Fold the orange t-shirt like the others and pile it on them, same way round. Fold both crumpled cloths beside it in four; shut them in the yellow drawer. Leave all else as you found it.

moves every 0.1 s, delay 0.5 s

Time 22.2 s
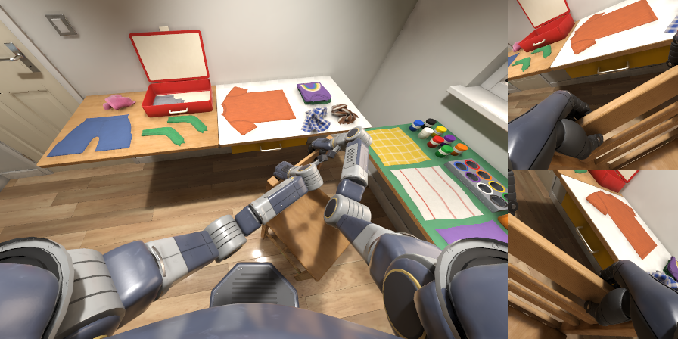C555 R570662380500600500437500578008t515539624i521562625m504563625r488563621l472563609e560615291 L534660352517597514561501421008t515465624i522442625m503442625r488443622l472444610e477617277 E500554

R499483499 L499485499
R498482500 L499483500
R497477501 L498482500i499518492m501510496l502504499
R498479500501501500500 L498479499
hold
L498490498
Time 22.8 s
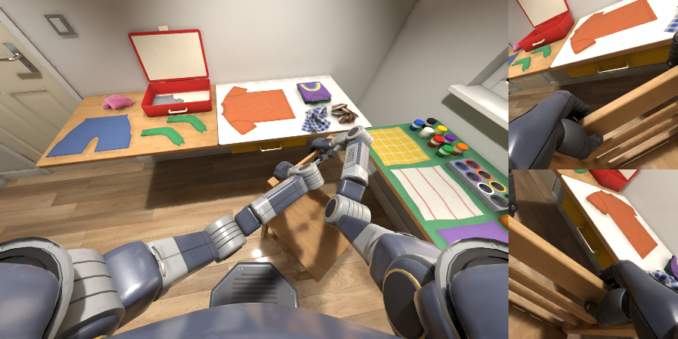C555 R570660379500600499437501578008t515539624i521562625m504563625r488563621l472562609e560615290 L533659351517598513561500421008t515466624i521443625m503443625r488443622l471444610e477617276 E500554

R498490499r500495499l502496499
R498491499
L498495498
R498494499 L498497498
R499497499 L498500497
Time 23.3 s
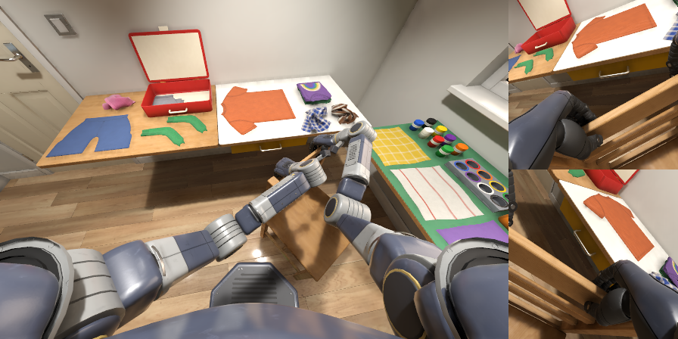C555 R570656379499600499438501578008t515539624i521562625m504562625r488563621l472562609e560615291 L534654351518597514561500421008t514466624i519443625m503443626r488443622l472444610e477617276 E500554

R499499498 L498502497
R499501497 L499504496
hold
hold
R500502495 L499505494
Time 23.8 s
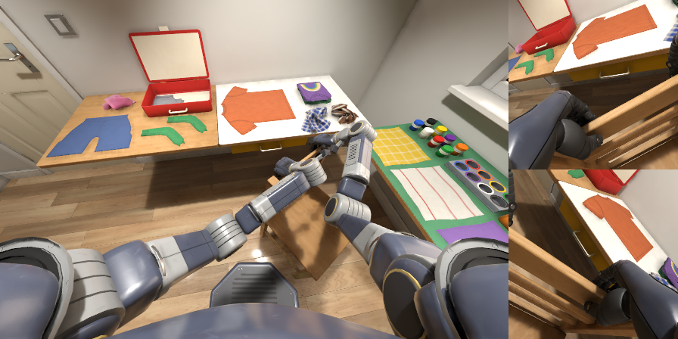C555 R570655380499600499438500578008t515539624i521562625m504562625r487563622l472562609e560615291 L534653352518597514561501421008t514466624i519443625m503443626r488443622l472444610e477617276 E500554

Rt505533482r501494498l501497499
R499507494t504526488i499486495m500493497r501495498l501498499 L499510494t504473489i501515494m501508496r500504499l500503499
Rt501509497i500495499m500497499r500498500l500499500 Lt501490497i500505498m500503499r500501500l500501500
Rt500499500i500501500m500501500r500501500l500501500 Lt500501500i499499500m500499500r500499500l500499500
Rt500498500i500502500m500502500r500502500l500501500 Lt499502500i498498500m500498500r500498500l499498500
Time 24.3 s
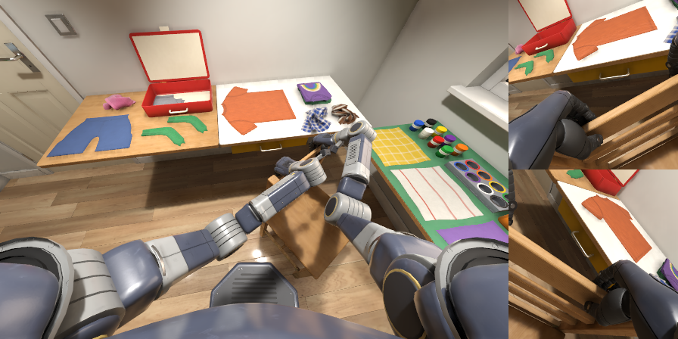C555 R570655381499600501438499578008t515539624i521562625m504562625r487563622l472562609e560614292 L534653353518597515561501421008t514466624i519443625m503443626r488443622l472444610e478617277 E500554

Rt500496500i500502500m500502500r500503499l500502500 Lt499504500i499498500m500498500r500497499l500498499
Rt500495500i500503500m500503500r500503500l500503500 L500506493t499505500i500498500m500497500r500497499l501498499
Rt501484500i500511499m500511499r500506499l501509500 Lt500511500i501489499m500490499r500488500l500485499
Rt501483501i500514499m500513499r500513499l501511500 Lt501513500i502483498m501483498r501489499l501479498
Ri500513499m500513499r501511499l501510499 Li502484498m501486497r501491498l500482498
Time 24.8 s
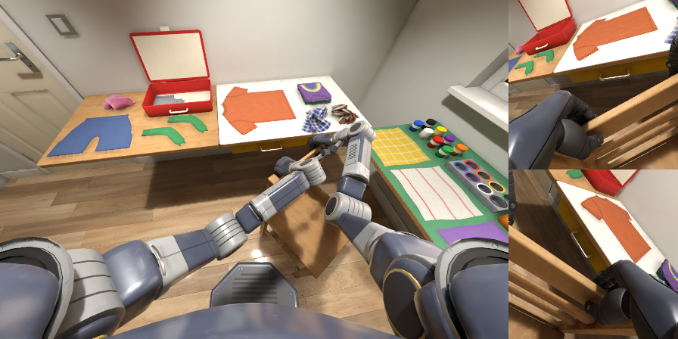C555 R570655382499600502438498578010t514539624i521563626m504564625r487564622l471564610e561614292 L534654354518597516562501421010t515466624i520441625m503441626r488442623l473443610e479616278 E500554

Ri501508499m500508499r501506499l502507499 Li502490498m501491497r500491498l500491499
Rt500498500m500503499r501501499l502502499 Li501496500m501497498r500495498l499501500
Ri501500500m500500499r500498499l502499500 Li500504501m501500499l499503501
Ri500498500m500497500r500496499l501497500 Li499507501m501503500r500501500
Ri500496501m500496500r500495500l501495500 Li499509501m500505500r499501500l500503501
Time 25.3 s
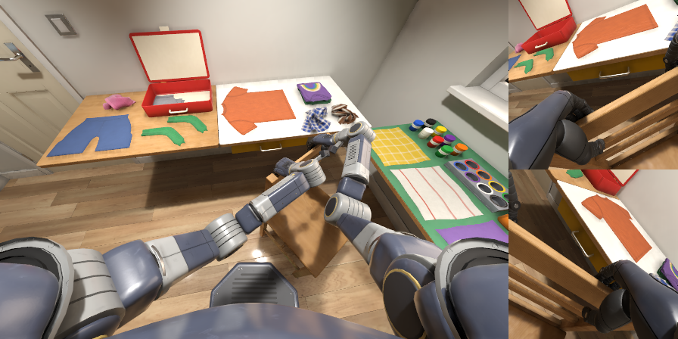C555 R570656381499600501438499578037t515525624i521576625m504577625r487576622l471576610e560615292 L534655353518597515562501421034t514476624i520427625m503427626r488428623l473428610e478617277 E500554

Ri499495500m500495500r500494500l501494500 Li499509501m500506501r499502500l500504501
Ri499495500m500494500r500493500l501494500 Lt500499500i500510500m499506500r500504501
R501506493498500499500i499495500m500494500r500492500 L500504495498500500500i500510500m499506501r500505501
R500510494496500497500i500495500m500494500l500495501 L500508496495500498500i500509499m499506500
R500513494494500496500r500493500l500495501 L500511497493500497500i499509499l499501499
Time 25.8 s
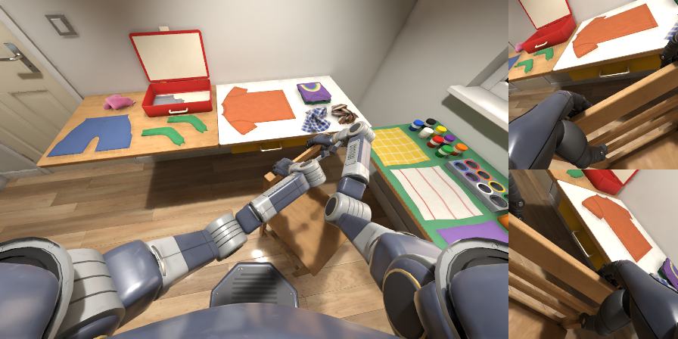C555 R570656382499600501438499578051t515519625i522585625m504585624r488585621l473585608e560614292 L534655353518597515562501421049t515482624i521418625m505418624r488418620l473420609e478617277 E500554

R500514495493500496500i500496500m500496500l500495501 L500512497493501497500m500505500r500502500l500500499
R501515495492501495500m500496500r500494500l500496501 L500512496493501497500i499508499l500499500
R501514494492501495500i500497501l499497501 L500512496492501497500m500504500
R501515493493500495500 L500513495492500497500l500499500
R501515494493500495500 L500514495493500496500i500507498m500504499
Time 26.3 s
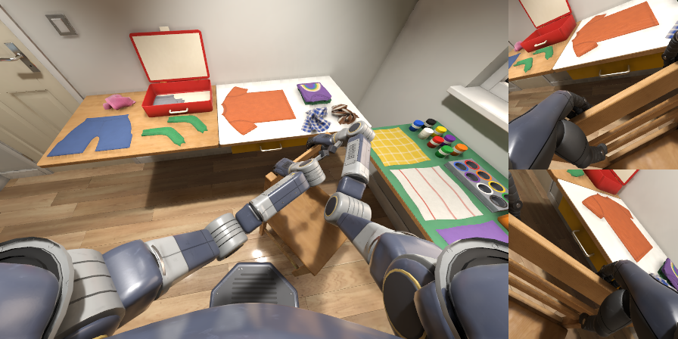C555 R570656382501600500438501578046t515519625i521580625m504580625r487580621l474580608e561614293 L534656353519597513562498422043t515482624i521423626m504423625r487423621l473423610e478617278 E500554

R500514494493500495500i500499500 L500513496493500496500
R500512494493501495500i500501500l500497500 L499511496493500496500m500499500
R501512494494501496500i500502499m500499500r501498499 L500512495494501496500m500497500
R502510493 Li500507499
Ri500499500r501500500l501493500 Lm500498500
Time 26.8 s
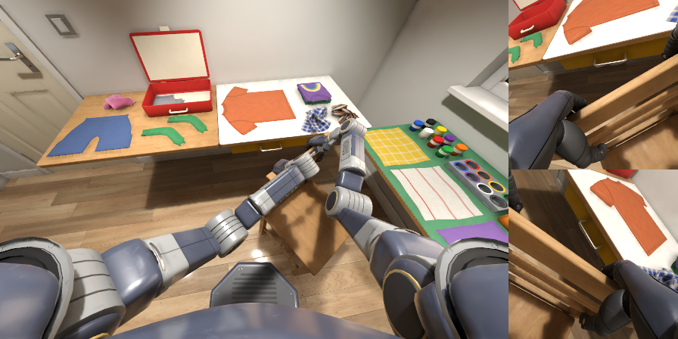C555 R570661382509599489438514578044t515519625i521577626m504578625r487578622l473576610e561611296 L534661353524597501561486422041t515481624i521425626m504425626r487424621l473423610e479615279 E500554

R502509490497501500500i500497500r500501500l501492500
Rl501491500
R502509490r499502500l501490500
Rt500505500i500495500m500495500r500496500l501496500 Lt500496500i500501500m500504500r500505500
Rl501498500 Li500499500
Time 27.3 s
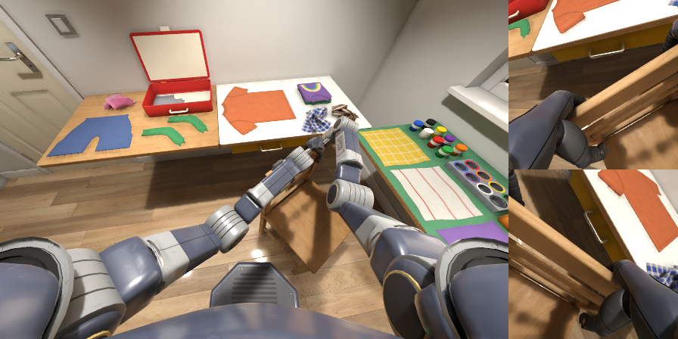C555 R570664383515597482440524576043t515519625i521578625m504575625r488575621l472581609e562607299 L534663354528595491559475423040t515481624i521425625m504426625r487425621l472422609e480613281 E500554

Rt500505500i500501500 Lt500496500m500505500
Rt500505500i500501500m500495500r500499500l501498501 Lt500496500i500499500m500504500r500505500
Rt500505500r500501500 Lm500504500
Rt500505500m500496500 Lt500497500m500504500r500505500
Rt500505500m500501500l501499500 Lt500497500i500499500m500504500r500499500
